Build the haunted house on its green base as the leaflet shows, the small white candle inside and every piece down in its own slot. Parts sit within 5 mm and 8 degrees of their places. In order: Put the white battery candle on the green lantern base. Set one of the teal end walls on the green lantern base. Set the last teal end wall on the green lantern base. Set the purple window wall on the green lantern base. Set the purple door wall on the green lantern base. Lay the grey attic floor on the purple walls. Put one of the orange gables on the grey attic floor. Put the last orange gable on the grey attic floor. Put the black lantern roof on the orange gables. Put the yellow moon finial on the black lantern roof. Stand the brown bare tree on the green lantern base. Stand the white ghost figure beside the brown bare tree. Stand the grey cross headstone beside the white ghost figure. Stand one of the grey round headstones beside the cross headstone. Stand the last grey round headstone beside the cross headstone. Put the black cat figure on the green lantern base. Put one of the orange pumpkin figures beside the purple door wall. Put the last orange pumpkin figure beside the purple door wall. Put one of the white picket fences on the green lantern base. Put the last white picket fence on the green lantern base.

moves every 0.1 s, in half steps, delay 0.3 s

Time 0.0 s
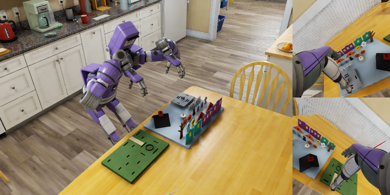C533 R479698569500600499580500440096t515488623i521606624m504606625r487607622e416692538 L538710633500600500420500560096t515512623i521394624m504394625r487393622e544705703

hold
R500494500 L500494500
R499480501e499482501 L500480500e497482500
R499462501e494464503 L499462501e496464502
R499450501499500499500e497454506 L499448501499500499500e494454500
R500446500e500454506 L500446500e496452496
R500452500e502460504 L500452500e496458496
R500460500e499464504 L500460500e496462499
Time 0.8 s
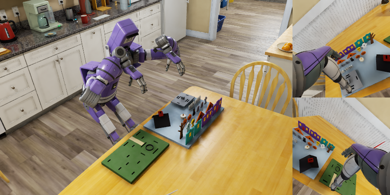C533 R478692569500600499580499440096t515488623i521606624m504606625r487607622e416687539 L538704633500600500420500560096t515512623i521394624m504394625r487393622e544701703

R500466500e497468503 L500468500e494468500
R501472499e494470503 L500472500e494470503
R501484499501500501500e493478502 L501484499e495478506
R501498499 L501498499501500501500
hold
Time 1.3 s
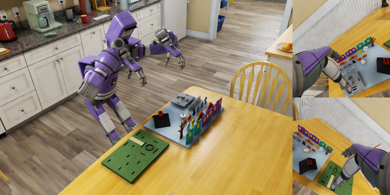C533 R478680569501600499580499440096t515488623i521606624m504606625r487607622e416677540 L538692633500600499420501560096t515512623i521394624m504394625r487393622e543690702

hold
hold
hold
B500499498
B501494494
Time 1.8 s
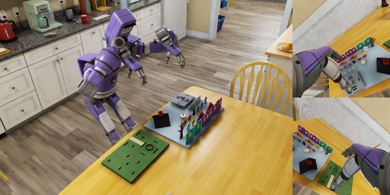C533 R479679569500600500580500440096t515488623i521606624m504606625r487607622e415674540 L538691633500600500420500560096t515512623i521394624m504394625r487393622e542688703

B502488487
B503482479
B503476473
B504471468
B505467464
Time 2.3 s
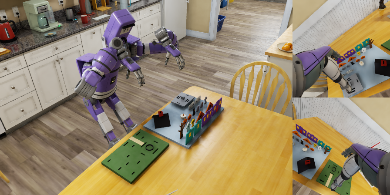C533 R475679565500600499578500438096t515488623i521606624m504606625r487607622e411674538 L536691627500600500422500562096t515512623i521394624m504394625r487393622e542688699

B505466462
B505464459
B504464459
B504466461
B504468464
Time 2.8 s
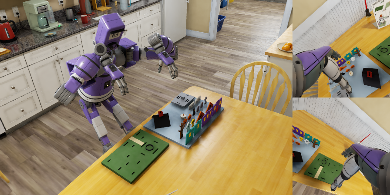C533 R452679544500600499570500428096t515488623i521606624m504606625r487607622e388674527 L521691598500600500430500572096t515512623i521394624m504394625r487393622e537688670

B504471467
B504475472
B503481478
B502487484
B501493492
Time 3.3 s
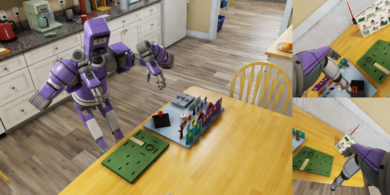C533 R426679526500600500559500420096t515488623i521606624m504606625r487607622e359674518 L501691570500600500441500581096t515512623i521394624m504394625r487393622e527688639

hold
hold
hold
hold
hold
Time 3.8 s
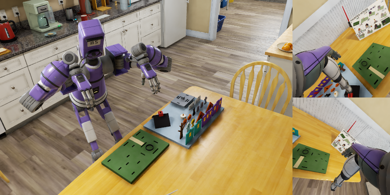C533 R418679521500600500556500417096t515488623i521606624m504606625r487607622e348674515 L495691563500600500444500583096t515512623i521394624m504394625r487393622e522688628

hold
Lr500502500
Li501500500m501500500r500520501
Li502500500r501551487
Li502500500m502500500r502562457
Lr502540448
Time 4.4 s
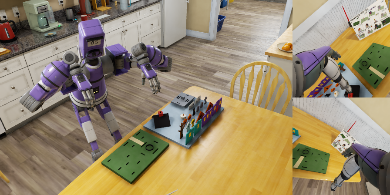C533 R418679522500600500556500417096t515488623i521606624m504606625r487607622e349674515 L495691563500600500444500583096t515512623i521394624m504394625r487394622e522688628

Lr502514464
Lr501501485
Lr500500494
R497496497 L501502501t500497501i500506501m500503500
R480476487500504500500e479484508 L507508504500504500500t500492501i500511501m500508500
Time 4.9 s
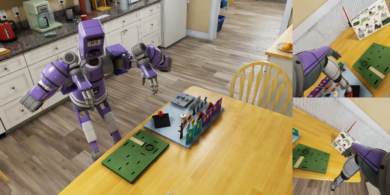C533 R418679522500600500556500417096t515488623i521606624m504606625r487607622e349674515 L495691563500600500444500583096t515512623i523394624m506394625r490460572e522688628

R459452473500508500500e461466516 L514518508500508500500t500488501i501514501m500512500e507506536
R448436465500512500500e453458522 L526532516500514500500t500489500i501512500m500512500e510512566
R443432464500512500500e454456526 L536544523500520500500t500489500i500511500m500512500e508526583
R445434463500512500500e457458529 L548560528500528500500t500488500i500504500m500512500e501534602
R448436465500510500500e463458528 L555566532499534501500t500493500i500504500m500505500
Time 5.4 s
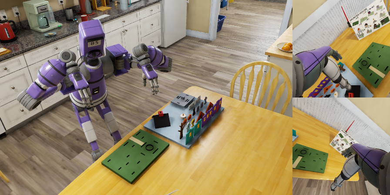C533 R414674518500600500554500416096t515488623i521606624m504606625r487607622e345670517 L497693564500600500446500584085t515504624i523406626m506402625r490460566e523689631

R456446471499510501500e473466524 L555564532499536501500t500495500i500504500m500505500
R464458477497508500500e480474519 L555562532499538499500t500497500i500502500m500502500
R480478487e489486512 L552560529499536499500t501486499i499506500m500508499r500499498
R494492495500502500500e496494504 L551560528499536501500t500499500i500501500m500501500r500499500
L551558528499538501500r500500501
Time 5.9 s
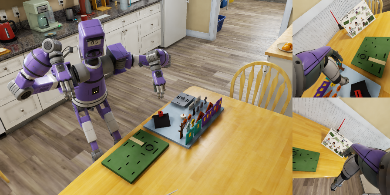C533 R400657509500600500545500411096t515488623i521606624m504606625r487607622e334659524 L509709571499600500471500596059t515490624i524417626m506416625r490460566e522695658

L551554528499536499500
L549558529499536499500
L551558528499538499500
L551558528500538500500
L552560529500538500500
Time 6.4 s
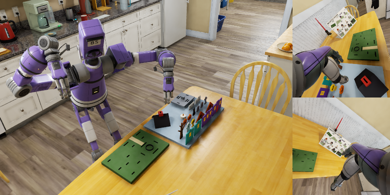C533 R398654508500600500543500410096t515488623i521606624m504606625r487607622e333657525 L523724579499600499505501600053t515487624i524419626m506419625r490460566e518691675

L555562529500538500500
L556564530500538497500
L555562529500534497500
L552558529501530499500
L543550521500526500500
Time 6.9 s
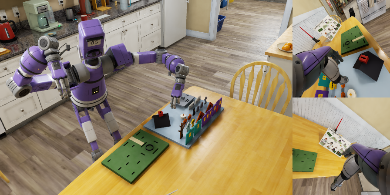C533 R398654508500600500543500410096t515488623i521606624m504606625r487607622e333658525 L537740586499600499539502592054t515488624i524419626m506419625r490460566e518696674

L535542516501520499500
L519530509501512499500
L509520505
L503512503
hold
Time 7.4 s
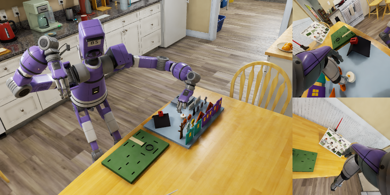C533 R398654508500600500543500410096t515488623i521606624m504606625r487607622e333658525 L549755593498600498561502579054t515488624i524419626m506419625r490460566e519705664

hold
hold
L500516500
L500532500
L499540499
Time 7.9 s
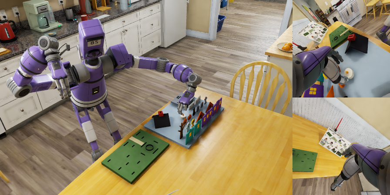C533 R398654508500600500543500410096t515488623i521606624m504606625r487607622e333658525 L550757594499600499563502578054t515488624i524419626m506419625r490460566e519706663

L499540499e498508496
L499538499
L500528500
L500516500
hold
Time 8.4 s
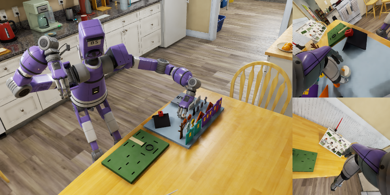C533 R398654508500600500543500410096t515488623i521606624m504606625r487607622e333658525 L550766593499600499563502578054t515488624i524419626m506419625r490460566e518709662

L500500500
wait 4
Lt500495500i500505500m500505500
hold
Lt500495500i500505500m500505500
Lt500496500i500505500m500505500
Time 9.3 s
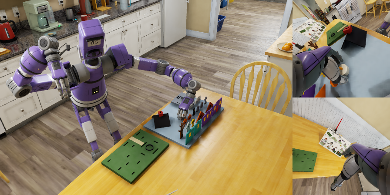C533 R398654508500600500543500410096t515488623i521606624m504606625r487607622e333658525 L550769593499600499563502578054t515488624i524419626m506419625r490460566e518710661

Lt500496500i500506500m500505500
Lt500496500i500506500m500505500
Lt500496500i500506500m500505500
Lt500496500i500506500m500505500
Lt500501500i500501500m500505500
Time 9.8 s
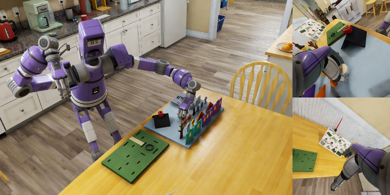C533 R398654508500600500543500410096t515488623i521606624m504606625r487607622e333658525 L550769593499600499563502578037t515480624i524429626m506428625r490460566e518710661

Lm500502500
Lt500493499i499505499m500502499r500500499
Lt501486497i499507498m500503498r500500497
Lt501487498
Lm500504499r500500497
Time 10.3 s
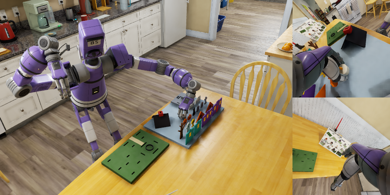C533 R398654508500600500543500410096t515488623i521606624m504606625r487607622e333658525 L550769593499600499563502578034t515481625i524432626m506433626r490460566e518710661

Li499507499r500500497
L500494500t501488498
L500482500i499508498m500505498r500500497
L493470490
L479464475t501487498r500499497
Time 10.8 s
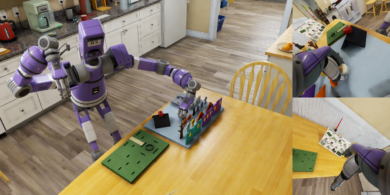C533 R398654508500600500543500410096t515488623i521606624m504606625r487607622e333658525 L550769593499600499563502578031t515478624i524432626m506432625r490460562e518710661

R499500499 L461468456500502500500r500499497
L444476437t502486497
L430486422r500499498
L429492418i499508498
L426496413t502485497m500506498r500498499e501516457
